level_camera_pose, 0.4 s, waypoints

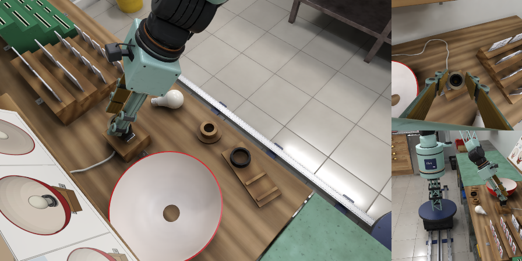R -230 540 358, -58 81 -12, -21 0 98, 55. Camera 670, -6 86 50, 100 7 0
R442635340442581488479500598055

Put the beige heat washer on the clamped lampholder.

R442638340442581487479500598049
